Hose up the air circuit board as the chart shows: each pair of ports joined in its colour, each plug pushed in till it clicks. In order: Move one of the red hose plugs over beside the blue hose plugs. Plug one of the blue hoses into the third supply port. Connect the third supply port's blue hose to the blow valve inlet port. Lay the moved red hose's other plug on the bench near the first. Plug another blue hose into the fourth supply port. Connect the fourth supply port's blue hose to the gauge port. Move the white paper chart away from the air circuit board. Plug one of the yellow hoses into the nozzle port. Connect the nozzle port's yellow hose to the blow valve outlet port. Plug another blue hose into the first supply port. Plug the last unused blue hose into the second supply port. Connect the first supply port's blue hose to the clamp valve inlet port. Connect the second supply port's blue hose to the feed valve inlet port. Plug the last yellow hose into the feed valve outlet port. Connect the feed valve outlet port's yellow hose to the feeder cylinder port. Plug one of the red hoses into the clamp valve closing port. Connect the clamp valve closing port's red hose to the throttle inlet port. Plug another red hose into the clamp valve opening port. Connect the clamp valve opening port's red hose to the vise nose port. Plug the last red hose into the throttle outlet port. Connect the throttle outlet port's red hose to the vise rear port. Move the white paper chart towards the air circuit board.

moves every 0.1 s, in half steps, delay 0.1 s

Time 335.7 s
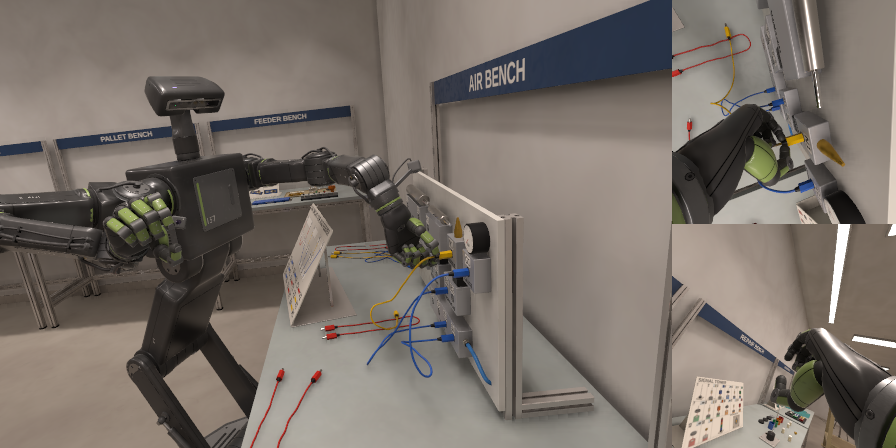C515 R441534381572530437512406468015t518526606i517568608m506543574r490540566l478539560e332521412 L544571437553545428499416446000t517464607i518442608m506456575r491460566l479461560e489531526

L493500503t500499500i499501501
L493498503i500501499
hold
Lt500498499
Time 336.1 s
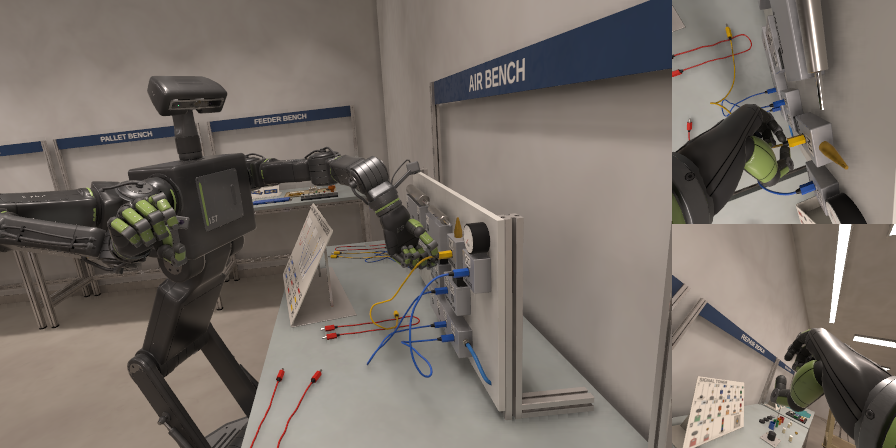C515 R442534381572531437512406468015t518526606i517568608m506543574r490540566l478539560e331521413 L543571437553546428499416446000t517464607i518443608m506456575r491460566l479461560e489531526

R507494512497496497500t499499500i499501500 L489490506501502502500t500511500i499490499
R523488522495486494500 L475482510503504503500
R546482537490476490500i500501500 L457464517507512505500
R564476554483464485500t500499500 L446444528510522510500t500503499
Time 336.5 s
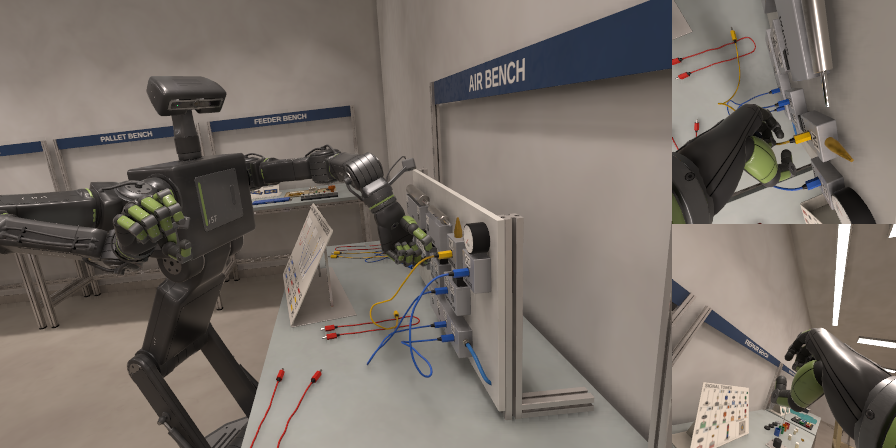C515 R447532385579525443511404473016t517525606i517569608m506543574r490540566l478539560e334523410 L538568439549548427498417444014t517473607i517433607m506456575r491460566l479461560e491528530

R574480566481458482500 L448438550512528508500
R575490570482456484500 L462448577513532503500
R576502575481454487500 L476460597513534500500
R573512577482454491500 L483468606510532497500
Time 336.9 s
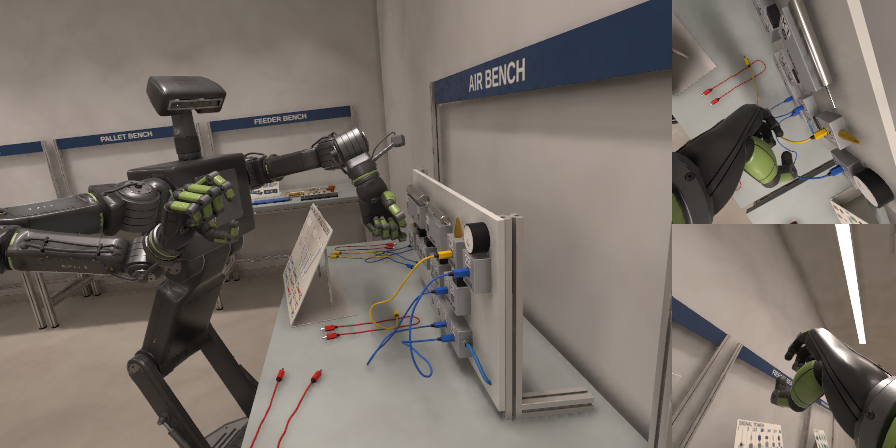C515 R464529400595509469506401489016t517525606i517569608m506543574r490540566l478539560e346531402 L529557453531556423487423438014t517474606i517433607m506456575r491460566l479461560e499522546

R567522580483456495500 L487470608511532494500
R561532579486458501500 L490474608509530492500
R559540579487460506500 L490476608507530492500
R557544577486462509500e565534486 L493478609507530492500
